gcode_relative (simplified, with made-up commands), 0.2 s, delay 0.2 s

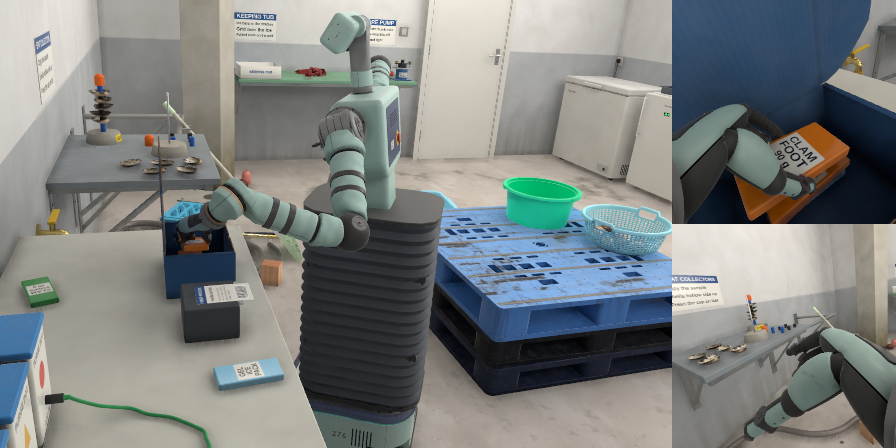R 265 -406 103, 73 52 -45, 66 -70 26, 61, tips 13 -11 103, 13 89 104, 5 37 63. L 327 538 92, 19 -47 -86, -93 -37 0, 37, tips 14 -6 105, 12 -72 105, 5 -38 52. Base. Camera -288 1764 668, 20 -91 -36, -97 -23 6

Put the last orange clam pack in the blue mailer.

T1 G91 G1 X0.0 Y0.0 Z0.0 A0.0 B0.0 C0.0 S60.9
T2 G91 G1 X-0.7 Y0.4 Z-11.5 A0.0 B0.0 C0.0 S21.7
